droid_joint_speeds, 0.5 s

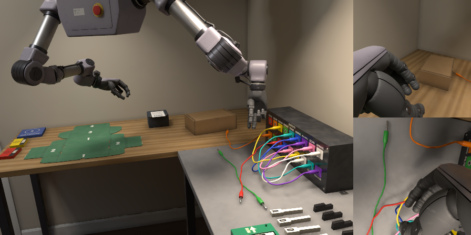R joints -20 48 100 47 -92 -1, 201 -514 185, -78 -10 -61, 60 11 -79, 23, tips 15 28 124, 22 66 125, 5 66 125, -11 40 66, -27 37 59. L joints -43 5 135 52 -46 -11, 258 131 253, 11 -66 -75, -97 8 -21, 22, tips 15 -28 124, 22 -65 125, 5 -66 125, -11 -40 66, -27 -38 59. Torso joints 685. Base. Camera -1009 -811 596, 85 44 -29, 44 -89 -6

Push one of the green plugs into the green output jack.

[-0.31, 0.24, 0.20, 0.51, 0.19, -1.61, 0.76, 0.000, 0.000, 0.000, 0.000, 0.000, 0.000, 0.000, 0.000, 0.000, 0.000, 0.000, 0.000, 0.000, 0.000, 0.000, 0.00, 0.00, 0.00, 0.00, 0.00, 0.00, 0.77, 0.000, 0.000, 0.000, 0.000, 0.000, 0.000, 0.000, 0.000, 0.000, 0.000, 0.000, 0.000, 0.000, 0.000, 0.000, 0.000, 0.000, 0.000, 0.000]
